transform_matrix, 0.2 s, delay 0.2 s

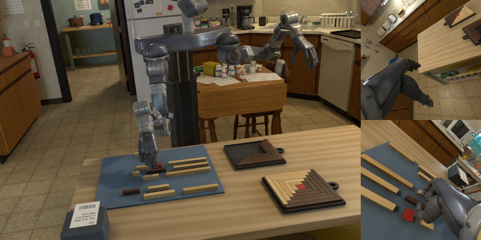R 521 -417 40, 1 4 -100, 95 -30 0, 10, tips 18 29 106, 18 65 108, 6 43 74, -10 41 66, -21 39 60. L 393 432 284, 0 0 -100, -100 0 0, 96, tips 15 12 123, 21 -106 124, 4 -106 125, -13 -107 122, -28 -104 102. Base. Camera 1614 -761 696, -85 36 -38, 42 90 -8
right matrix: 0.303 0.953 0.012 0.521 0.952 -0.303 0.041 -0.417 0.042 -0.001 -0.999 0.040; gripper: 0.010; thumb: 0.018 0.029 0.106; index: 0.018 0.065 0.108; middle: 0.006 0.043 0.074; ring: -0.010 0.041 0.066; little: -0.021 0.039 0.060
left matrix: 0.000 -1.000 -0.003 0.393 -1.000 0.000 -0.002 0.432 0.002 0.003 -1.000 0.284; gripper: 0.096; thumb: 0.015 0.012 0.123; index: 0.021 -0.106 0.124; middle: 0.004 -0.106 0.125; ring: -0.013 -0.107 0.122; little: -0.028 -0.104 0.102
base: 0.000 0.000 0.000

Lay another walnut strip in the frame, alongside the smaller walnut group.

right matrix: 0.311 0.950 0.011 0.520 0.949 -0.312 0.040 -0.414 0.041 -0.002 -0.999 0.019; gripper: 0.011; little: -0.021 0.039 0.059
left matrix: 0.000 -1.000 -0.004 0.393 -1.000 0.000 -0.003 0.432 0.003 0.004 -1.000 0.284
